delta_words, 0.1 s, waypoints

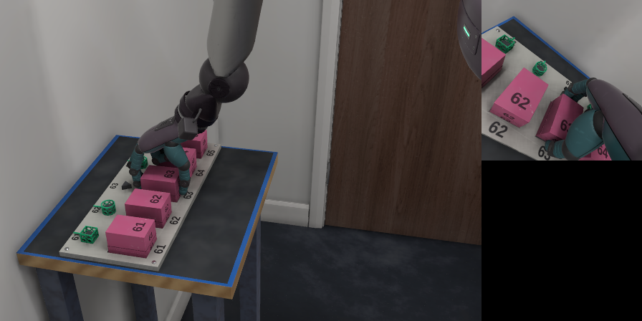R -144 558 810, 0 100 0, -97 0 23, 55, tips 15 10 124, 24 81 126, 6 81 125, -10 42 56, -22 41 51. Base. Camera 572, -1 53 85, 100 1 0

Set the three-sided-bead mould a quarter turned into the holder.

R right 2 down 1 tipaway 0 close 14t500505500i500498500m500497500r500500500l501499501 B500500500
